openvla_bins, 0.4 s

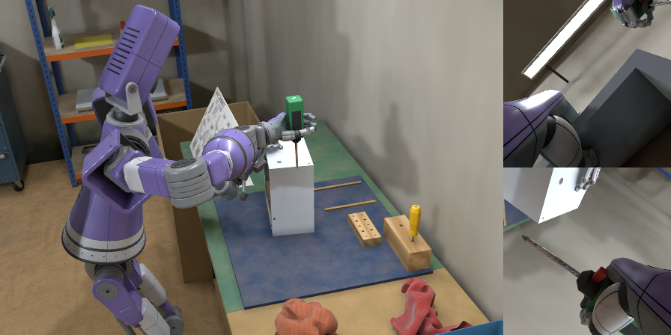R 170 -108 1594, 100 -4 2, -3 -43 90, 0, tips 16 46 119, 20 59 121, 5 48 123, -12 59 121. L 90 -61 1914, 92 -24 31, 6 87 49, 9, tips 15 -30 124, 21 -54 125, 4 -54 124, -13 -54 120. Base. Camera 1999, -6 -87 -49

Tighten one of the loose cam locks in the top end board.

121 118 148 127 123 125 0 128 128 128 128 128 128 128 128 128 127 134 130 128 126 127 128 128 128 0 126 137 136 128 123 132 128 126 129 128 127 128 128 128 128
